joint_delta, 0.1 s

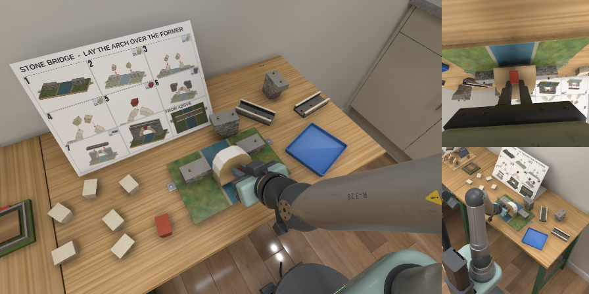R joints -57 17 -22 140 -127 27 160, 466 192 80, 75 0 -66, -1 100 -1, 15. Torso joints 458. Camera 247 386 598, 48 -29 -82, -48 -88 3

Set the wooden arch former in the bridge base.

R507509517512466543546485
